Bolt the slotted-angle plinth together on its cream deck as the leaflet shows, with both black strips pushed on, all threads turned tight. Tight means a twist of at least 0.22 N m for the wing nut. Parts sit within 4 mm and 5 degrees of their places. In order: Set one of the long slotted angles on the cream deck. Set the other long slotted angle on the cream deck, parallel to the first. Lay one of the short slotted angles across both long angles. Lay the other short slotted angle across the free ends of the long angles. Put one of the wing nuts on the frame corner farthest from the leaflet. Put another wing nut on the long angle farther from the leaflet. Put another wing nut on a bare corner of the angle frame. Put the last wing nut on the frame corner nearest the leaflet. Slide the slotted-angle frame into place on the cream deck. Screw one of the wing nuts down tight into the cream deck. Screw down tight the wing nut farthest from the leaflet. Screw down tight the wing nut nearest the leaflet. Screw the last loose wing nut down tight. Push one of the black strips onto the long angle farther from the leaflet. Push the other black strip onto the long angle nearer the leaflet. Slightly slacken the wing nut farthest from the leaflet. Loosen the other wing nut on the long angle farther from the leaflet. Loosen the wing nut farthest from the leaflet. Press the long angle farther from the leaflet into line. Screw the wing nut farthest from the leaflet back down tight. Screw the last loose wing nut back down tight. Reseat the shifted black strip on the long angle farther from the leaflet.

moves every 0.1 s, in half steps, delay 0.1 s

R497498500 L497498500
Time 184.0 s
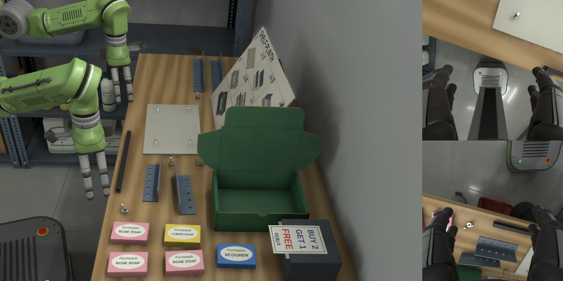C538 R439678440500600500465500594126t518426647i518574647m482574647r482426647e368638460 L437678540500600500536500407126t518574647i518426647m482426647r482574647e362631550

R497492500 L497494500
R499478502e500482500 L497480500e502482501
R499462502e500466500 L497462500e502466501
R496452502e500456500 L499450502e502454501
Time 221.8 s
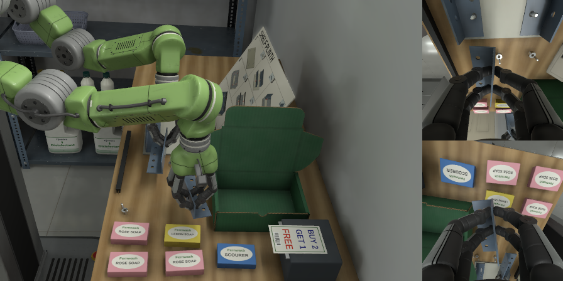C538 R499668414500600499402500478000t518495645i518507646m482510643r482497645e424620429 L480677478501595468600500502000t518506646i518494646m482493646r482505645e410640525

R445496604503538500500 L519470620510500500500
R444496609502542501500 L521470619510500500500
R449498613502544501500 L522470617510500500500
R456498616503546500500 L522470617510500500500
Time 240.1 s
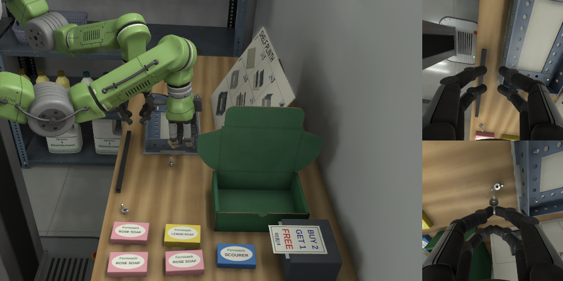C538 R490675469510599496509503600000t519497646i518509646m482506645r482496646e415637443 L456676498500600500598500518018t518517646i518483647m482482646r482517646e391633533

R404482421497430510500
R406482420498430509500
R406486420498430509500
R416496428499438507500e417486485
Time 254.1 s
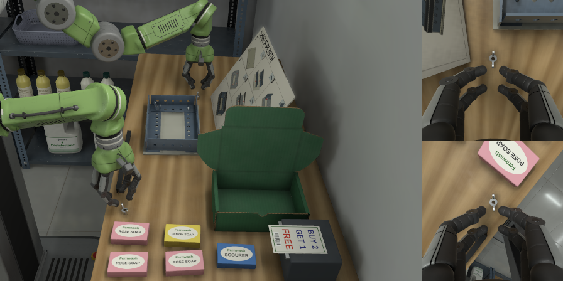C538 R454690434508599491422500438019t519482647i518517647m482517646r482483646e373631433 L498689572500600500400500495020t518518647i518482646m482483646r482517646e428643547

hold
L498498499
hold
hold
R496508499500498500500t500505500i500495500m500495500r500505500 L500508500t500494500i500504500m500504500r500495500
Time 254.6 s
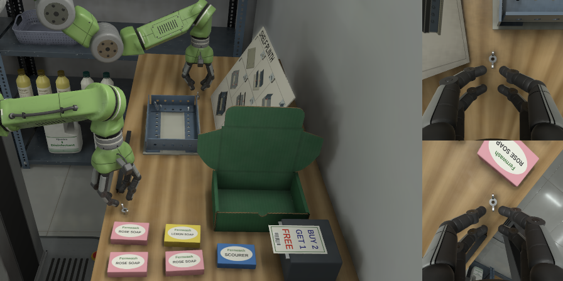C538 R454690434508599491422500438019t519482647i518517647m482517646r482483646e373631433 L498690572500600500400500495020t518518647i518482646m482483646r482517646e427644547

R496516499 L500516500498502499500
R496520499t500506500i500495500r500505500e500518500 L498520499t500494500i500504500m500504500e499502502
R497518500t500506500i500495500m500495500r500505500e500520500 L498520499t500494500i500504500m500504500r500495500e498498499
R498512499t500505500i500495500m500495500r500505500e500514500 L498514499500500500500t500495500i500504500m500504500r500495500
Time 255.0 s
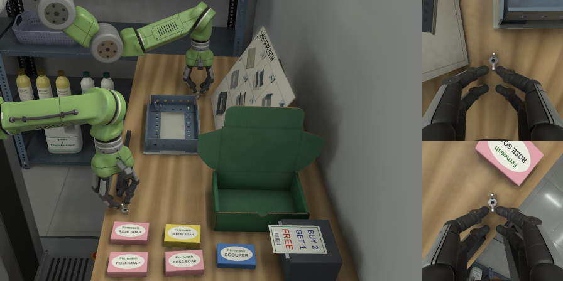C538 R454694434508599491422500437008t519488647i518513647m482513646r482488647e372633433 L498693572500600500400500496009t518511647i518486646m482487646r482513646e427644547

R498506499t500505500i500495500m500495500r500505500e500508500 L498506499t500494500i500504500m500504500r500495500
Rt500505500i500495500m500495500r500505500e500506500 Li500504500m500505500r500495500
Rt500501500i500499500m500495500r500505500 Lt500499500i500502500m500505500r500495500
Rt500511494i500484492m500486493r500514493 Li500499500m500505500
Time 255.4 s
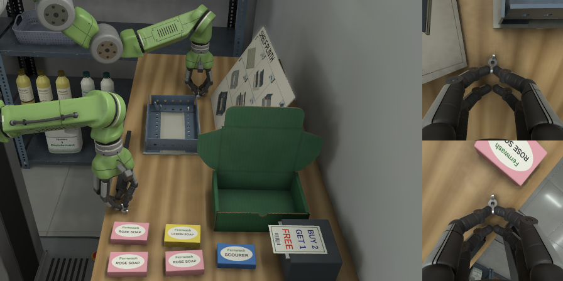C538 R454695434508599491422500437001t519493648i518509648m482507647r482493647e372635433 L498695572500600500400500496001t518506647i518489647m482491647r482507647e427645547

Rt500521487i500470481m500473482r500527482 Lt500493497i500508497m500507497r500493497
Rt500528481i500461471m500464472r500536472 Lt500482491i500524488m500521488r500478487
R498500499t500526483i500462473m500465474 Lt500474483i500536476m500533476r500466475
R498490499t499526483i500461472r500535474 L497490500t500472481i500539473m500536473r500463472
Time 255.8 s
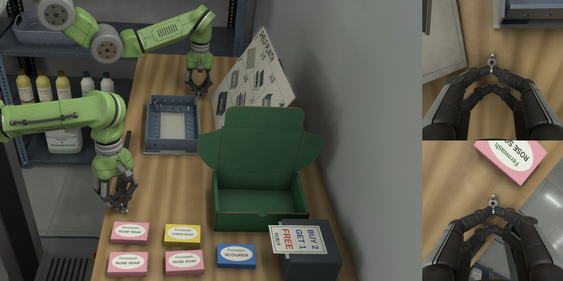C538 R454695434508599491422500437000t519495646i518508646m482505645r482496645e372635433 L498695572500600500400500496000t518504646i518490646m482494646r482505646e427645547

R497474500e503500500 L497474500t500473482m500535474r500464473
R503456512e511500496 L497460500t500474483
R513442531500498500500e529492492 L498454499e504488501
R529446559e524494496 L498462499e509488502
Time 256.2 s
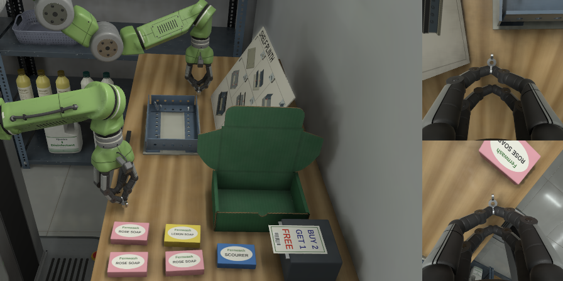C538 R455689436508599491422500437000t518495646i518508646m482505645r482496645e373635432 L498689572500600500400500496000t518503646i518491646m482495645r482504645e427643547

R541464586500496500500
R551474602 L500494500
R552478608502496501500
R552478608502496501500
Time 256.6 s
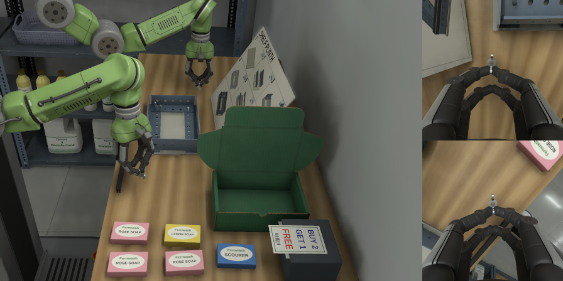C538 R464681455508599490424500435000t518495646i518508646m482505645r482496645e386634432 L498685572500600500400500496000t518503646i518491646m482495645r482504645e428642547

R550480607500496500500
R549480608501496498500
R550480607503494500500
R553482606503492500500
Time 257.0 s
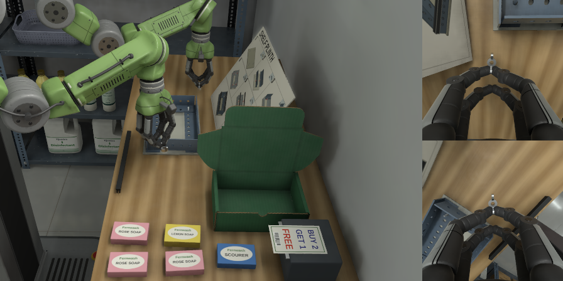C538 R475677478508599490426499433000t518495646i518508646m482505645r482496645e405633441 L498686572500600500400500496000t518503646i518491646m482495645r482504645e428642547

R556484606502490501500
R551494597502486501500
R543512581502484501500
R530528555502486501500
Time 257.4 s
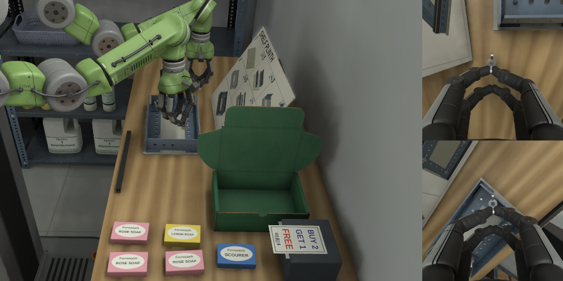C538 R486675499507599490432498427000t518495646i518508646m482505645r482496645e421628456 L499686572500600500400500496000t518503646i518491646m482495645r482504645e428642547

R516536525502492501500
R503530505503496500500
R500516497
hold
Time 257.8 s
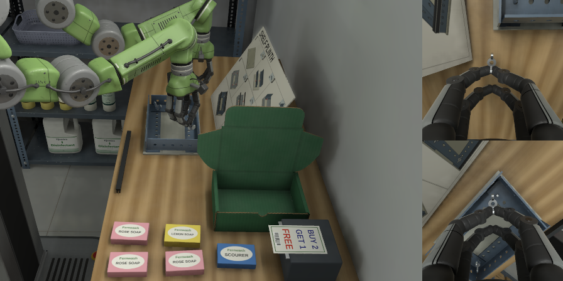C538 R490682505506599491436497423000t518495646i518508646m482505645r482496645e427629462 L498686572500600500400500496000t518503646i518491646m482495645r482504645e428642547

hold
hold
hold
hold
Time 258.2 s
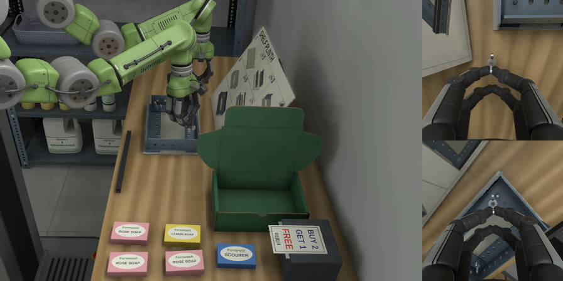C538 R490682505507599491436498423000t518495646i518508646m482505645r482496645e426629461 L498686572500600500400500496000t518503646i518491646m482495645r482504645e428642547

R499498494
hold
L498498496
L498498496
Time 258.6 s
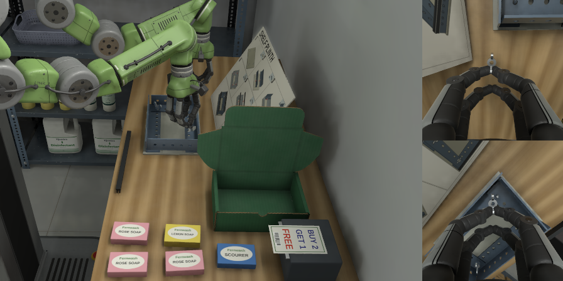C538 R490682505507599491436498423000t518495646i518508646m482505645r482496645e426629461 L498686572500600500400500496000t518503646i518491646m482495645r482504645e428642547

hold
R498500496t501525484i499461472
R496508486500502500500
R496518479502504501500i499461472
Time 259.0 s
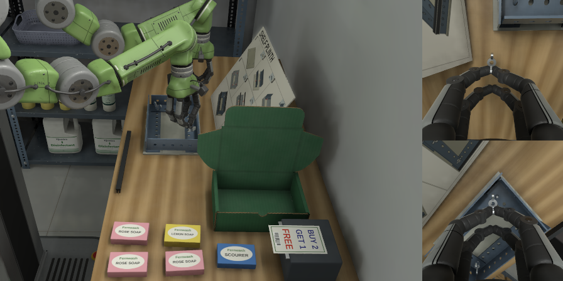C538 R490682504507599491436498423000t519495646i518508646m482505645r482496645e426629461 L499686572500600500400500496000t518503646i518491646m482495645r482504645e428642547

R497526482i499461472
R496530489
R497528495 Li500539473
R498520499
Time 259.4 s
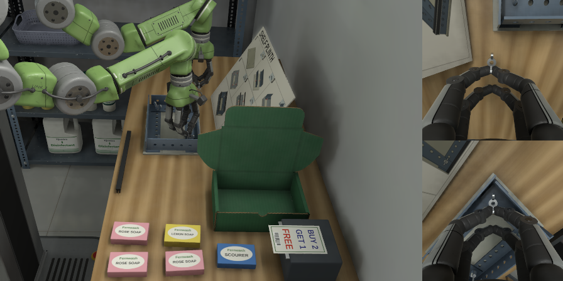C538 R489687502506599492435497424000t519495646i518508646m482505645r482496645e425632459 L498686572500600500400500496000t518503646i518491646m482495645r482504645e428642547

R498516499
R497516498
hold
R498502496
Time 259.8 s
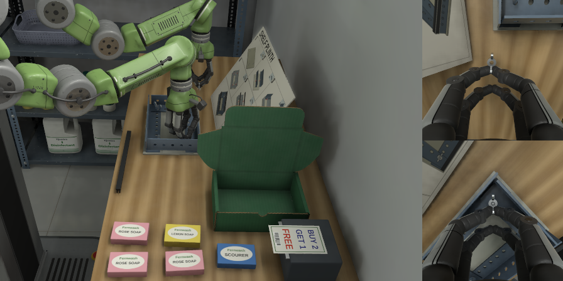C538 R490691502506599492435497424000t519495646i518508646m482505645r482496645e425634459 L498686572500600500400500496000t518503646i518491646m482495645r482504645e428642547

hold
hold
Rt500514493i499478488m500481489r500520489 L497494498500512500500
Rt500499500i500499500m500499500r500501500 L497488498500528500500
R498500496i500501500m500501500r500499500 L497482495500544500500
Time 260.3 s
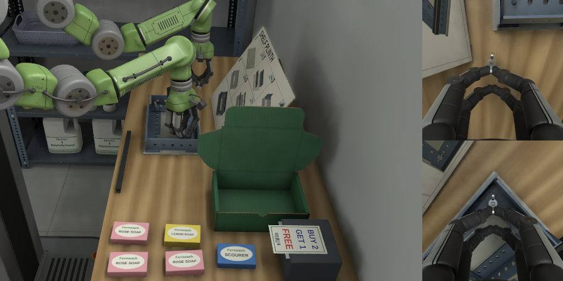C538 R490691502506599492435498424000t519495646i518508646m482505645r482495645e425634459 L498685572500600500400500499000t518503646i518491646m482495645r482504645e428642547

Rt500499500i500501500m500501500r500499500 L497480495500558500500
R500498497t500499499i500501499m500501499r500499499 L495476493500566500500
R498496499t500498499i500502499m500502499r500498499 L497474495500570500500
R497494498t500491500i500509500m500508500r500491500 L495474493500572500500
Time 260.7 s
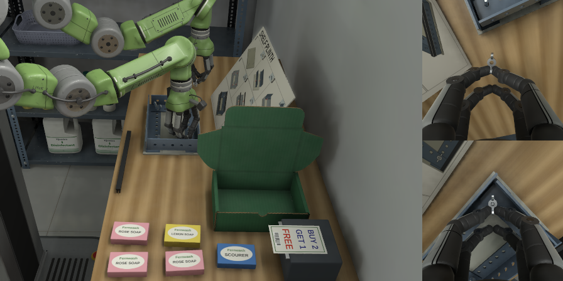C538 R490691502506599492435497424002t519492646i518510646m482508646r482493646e425634459 L498681572500600499407500537000t518503646i518491646m482495645r482504645e428640547

R497492498t499491501m500508501r500491501 L494474495501572498500t500475484i500539472
R497480498i500505501m500507501r500492501 L494476495501564498500
R497464500m500504501 L497480495502554501500
R495446506 L497484495502540501500
